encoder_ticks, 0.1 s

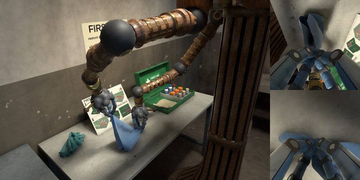R joints -2 30 -76 75 31 -85 0, 442 190 881, -4 -2 -100, 30 95 -3, 5, tips 0 -12 180, 9 -2 181, 0 13 179, -14 1 178. L joints 86 90 -123 111 103 -51 -128, 479 452 1121, 0 -38 -93, 78 58 -24, 0, tips 0 9 180, 11 2 181, 0 -10 179, -10 -1 178. Torso joints 649. Base. Camera -231 1122 1678, 56 -73 -40, -81 -59 -5
2022,2387,1186,2903,2399,1077,2051,5,0,-12,180,9,-2,181,0,13,179,-14,1,178,3023,3076,646,3306,3215,1469,594,0,0,9,180,11,2,181,0,-10,179,-10,-1,178,649,0,0,2048

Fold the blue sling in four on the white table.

2093,2370,1149,2983,2387,1039,2042,0,0,15,163,-27,0,152,0,-22,154,18,0,156,3030,3082,648,3318,3215,1467,597,0,0,-16,163,-27,0,153,0,23,154,22,0,155,649,0,0,2048
